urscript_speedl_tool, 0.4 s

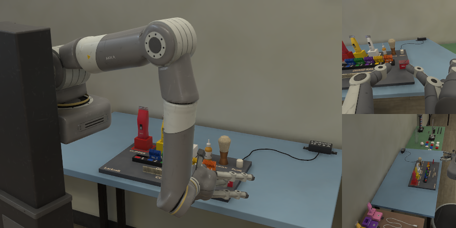R 128 618 1197, 41 20 89, 88 15 -44, 37, tips 0 -32 176, 30 125 157, 0 28 178, -30 121 160. Base. Camera 732, 0 33 94, 100 0 0

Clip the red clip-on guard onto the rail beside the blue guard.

speedl(in_tool([0.015, 0.010, 0.067, -0.31, -0.85, 0.93]), a=5)
rq_move(215)
set_thumb([0.000, 0.003, -0.001])
set_index([0.000, 0.004, -0.001])
set_middle([0.000, -0.006, 0.000])
set_ring([0.000, 0.001, 0.001])
set_base([0.000, 0.000, 0.000])
